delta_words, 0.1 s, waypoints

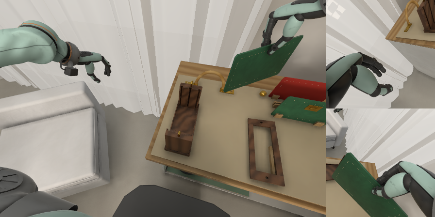R 240 211 315, 0 100 0, -42 0 91, 0, tips 13 32 105, 18 45 106, 3 44 106. L -230 351 391, 1 100 1, -54 1 -84, 29, tips 13 -19 105, 20 -60 105, 5 -60 105. Base. Head 16 47. Camera 539, -3 82 57, 100 4 0

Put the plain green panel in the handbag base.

R left 110 down 21 near 13 ccw 26 tipleft 1t499508498i499495497m500496498 L right 1 tipnear 1 close 1t500500500i500500500m500500500 B500501500
